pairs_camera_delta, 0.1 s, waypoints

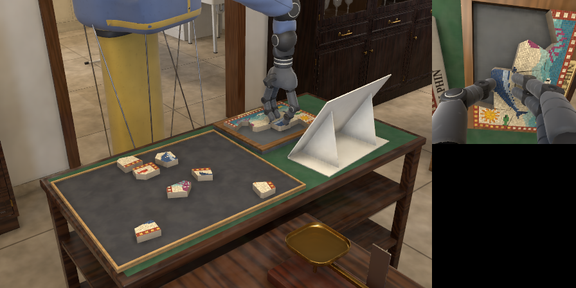R 216 -93 1599, 2 89 46, -64 -35 69, 29, tips 0 -27 177, 15 23 179, -15 26 179. Camera 710, -2 -89 -46

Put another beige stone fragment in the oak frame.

position x=+0 y=-1 z=+1 rotation rx=+0.0 ry=-0.6 rz=-0.3 grip=-15 thumb thumb_x=+0 thumb_y=+14 thumb_z=-5 index index_x=+0 index_y=-10 index_z=-3 middle middle_x=+0 middle_y=-11 middle_z=-3
